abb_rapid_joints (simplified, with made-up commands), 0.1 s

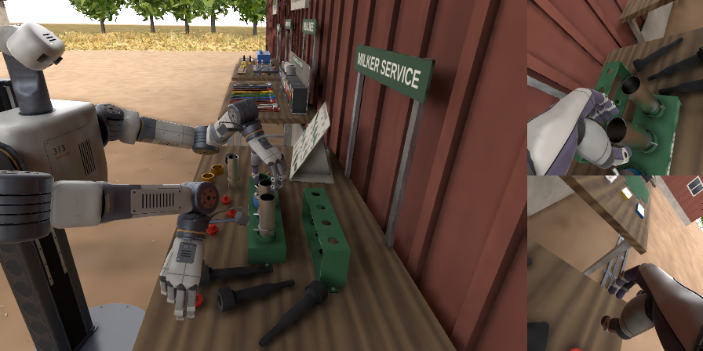R joints 105 28 -117 96 -96 103 -40, 540 -217 100, -11 -2 -99, 19 -98 0, 36, tips 15 21 125, 24 72 126, 6 72 125, -10 40 66, -22 39 59. L joints 64 38 -41 99 61 -87 13, 612 181 197, 1 1 -100, -87 50 -1, 55, tips 15 -12 124, 21 -82 125, 4 -82 125, -12 -82 122, -28 -84 109. Torso joints 589. Base. Camera 797 -680 641, -20 88 -43, 97 22 1
T_ROB_R: MoveAbsJ [105.4,28.4,-117.0,96.0,-96.0,102.5,-39.5], v10, fine, tool0;
T_ROB_R: g_MoveTo 36.1;
T_ROB_R: Set_thumb [14.8,21.3,124.7];
T_ROB_R: Set_index [23.9,72.4,125.8];
T_ROB_R: Set_middle [5.9,72.5,124.8];
T_ROB_R: Set_ring [-9.8,40.3,66.3];
T_ROB_R: Set_little [-21.5,39.4,59.4];
T_ROB_L: MoveAbsJ [63.9,38.4,-40.9,98.6,61.3,-86.8,12.9], v10, fine, tool0;
T_ROB_L: g_MoveTo 54.9;
T_ROB_L: Set_thumb [14.6,-11.8,124.3];
T_ROB_L: Set_index [20.9,-81.8,125.2];
T_ROB_L: Set_middle [4.0,-81.6,125.0];
T_ROB_L: Set_ring [-12.3,-82.2,121.9];
T_ROB_L: Set_little [-28.0,-84.3,109.1];
Set_torso [589.1];
Set_base [0.0,0.0,0.0];

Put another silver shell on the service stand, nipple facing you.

T_ROB_R: MoveAbsJ [105.5,28.4,-117.0,96.1,-96.0,102.6,-39.5], v10, fine, tool0;
T_ROB_R: g_MoveTo 36.2;
T_ROB_R: Set_thumb [14.9,20.7,123.9];
T_ROB_R: Set_index [23.9,72.3,125.8];
T_ROB_R: Set_middle [5.9,72.4,124.8];
T_ROB_R: Set_ring [-9.8,40.4,66.4];
T_ROB_R: Set_little [-21.3,39.4,59.5];
T_ROB_L: MoveAbsJ [67.8,39.3,-40.0,98.5,64.5,-90.1,13.1], v300, fine, tool0;
T_ROB_L: g_MoveTo 56.5;
T_ROB_L: Set_thumb [14.6,-11.1,124.3];
T_ROB_L: Set_index [20.9,-83.1,124.7];
T_ROB_L: Set_middle [4.0,-82.7,125.0];
T_ROB_L: Set_ring [-12.3,-83.8,121.9];
T_ROB_L: Set_little [-27.9,-85.0,109.1];
